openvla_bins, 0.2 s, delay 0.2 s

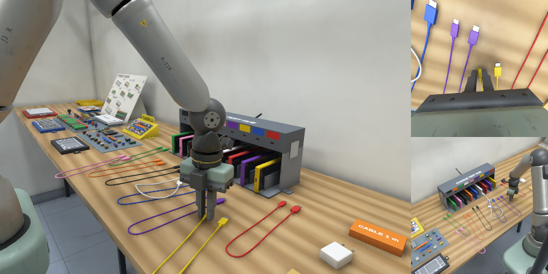R 1 173 592, -1 96 27, 87 14 -47, 13. Base. Camera 344, 1 -96 -28

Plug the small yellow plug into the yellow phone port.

127 128 128 128 128 128 0 128 128 128
